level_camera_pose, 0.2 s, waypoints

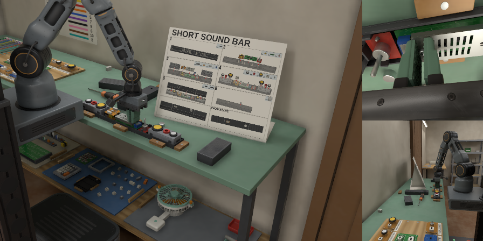R -157 653 1257, 0 100 0, -82 0 58, 8. Base. Camera 695, 2 46 89, 100 -4 0
R461663564500600500418500558008 B500500500

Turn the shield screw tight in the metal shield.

R461663564500600500452500588006
